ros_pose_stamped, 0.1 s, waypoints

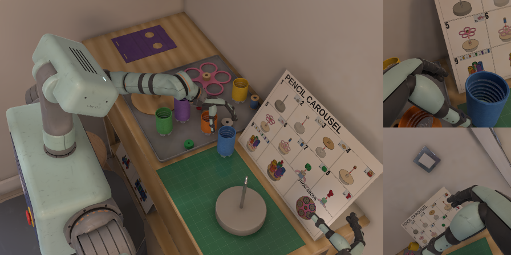R 494 -402 368, 24 97 -7, 90 -25 -37, 81, tips 13 -10 103, 18 89 104, 3 90 105. L 561 123 89, 8 -55 -83, -99 -14 0, 77, tips 13 5 104, 18 -84 105, 3 -84 105. Base. Camera 49 -641 1116, 30 58 -75, 89 -45 1
right_pose: {position: {x: 0.4944, y: -0.4019, z: 0.3676}, orientation: {x: -0.650, y: -0.333, z: -0.451, w: 0.514}}
right_gripper: {position: 0.0806}
right_thumb: {thumb_x: 0.0126, thumb_y: -0.0104, thumb_z: 0.1033}
right_index: {index_x: 0.0178, index_y: 0.0890, index_z: 0.1043}
right_middle: {middle_x: 0.0034, middle_y: 0.0896, middle_z: 0.1053}
left_pose: {position: {x: 0.5614, y: 0.1232, z: 0.0887}, orientation: {x: 0.723, y: -0.626, z: 0.220, w: 0.192}}
left_gripper: {position: 0.0771}
left_thumb: {thumb_x: 0.0127, thumb_y: 0.0055, thumb_z: 0.1044}
left_index: {index_x: 0.0180, index_y: -0.0844, index_z: 0.1054}
left_middle: {middle_x: 0.0035, middle_y: -0.0841, middle_z: 0.1054}
base: {forward: 0.0000, left: 0.0000, turn_left: 0.000}

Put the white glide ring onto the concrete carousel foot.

right_pose: {position: {x: 0.4947, y: -0.4017, z: 0.3676}, orientation: {x: -0.649, y: -0.337, z: -0.446, w: 0.517}}
left_pose: {position: {x: 0.5692, y: 0.1298, z: 0.0900}, orientation: {x: 0.712, y: -0.638, z: 0.219, w: 0.197}}
left_thumb: {thumb_x: 0.0128, thumb_y: 0.0055, thumb_z: 0.1045}
left_index: {index_x: 0.0179, index_y: -0.0843, index_z: 0.1054}
left_middle: {middle_x: 0.0035, middle_y: -0.0843, middle_z: 0.1053}
